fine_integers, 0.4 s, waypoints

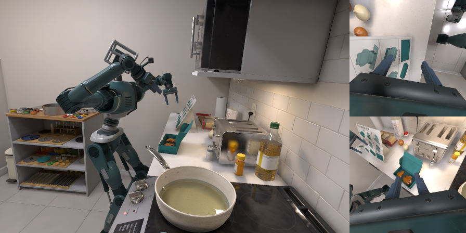R 404 -317 370, 49 62 -62, 79 -61 1, 36. L 384 219 226, 27 -1 -96, -96 3 -27, 75. Base. Camera 666 -1211 470, -17 96 -24, 98 19 6
40387,-31728,37011,-22709,-11130,-11060,3630,38360,21858,22569,-20429,21148,-2865,7539,0,0,0

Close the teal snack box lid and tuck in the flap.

40365,-31712,37015,-22705,-11129,-11065,3630,38363,21859,22571,-20430,21147,-2862,7539,-214,-6766,177
